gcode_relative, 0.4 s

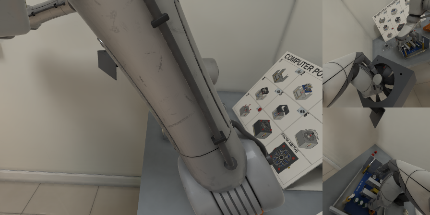R 546 -128 44, -1 -1 -100, 74 67 -1, 81, tips 11 3 134, 25 99 135, 7 101 135, -11 45 67. L 530 164 208, 0 0 -100, -83 56 0, 22, tips 14 -24 134, 16 -75 135, 7 -49 67, -11 -47 60. Base. Camera -1 -447 438, 69 52 -50, 63 -77 7

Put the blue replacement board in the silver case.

T1 G91 G1 X0.0 Y-0.1 Z1.9 A-0.1 B0.0 C0.1 S77.5
T1 M100 (thumb) -0.5 1.2 0.0
T1 M100 (index) 0.0 -1.0 0.0
T1 M100 (middle) -0.1 -1.8 -0.9
T1 M100 (ring) 0.0 -1.2 1.4
T2 G91 G1 X0.0 Y0.0 Z0.0 A0.0 B0.0 C0.0 S6.8
